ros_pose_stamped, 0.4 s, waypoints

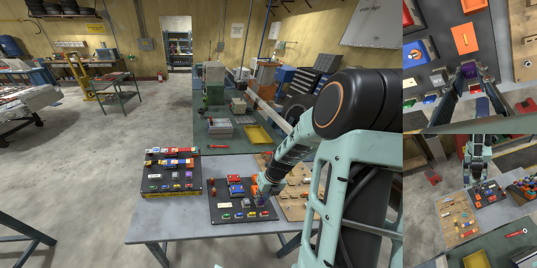R 423 24 44, 0 0 -100, 43 -90 0, 27. Base. Camera 2 168 690, 75 30 -59, 37 -93 0
pose: {position: {x: 0.4226, y: 0.0243, z: 0.0442}, orientation: {x: -0.975, y: -0.221, z: 0.000, w: 0.000}}
gripper: {position: 0.0266}
base: {forward: 0.0000, left: 0.0000, turn_left: 0.000}

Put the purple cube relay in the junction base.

pose: {position: {x: 0.4227, y: 0.0243, z: 0.0461}, orientation: {x: -0.975, y: -0.221, z: 0.000, w: 0.000}}
gripper: {position: 0.0378}
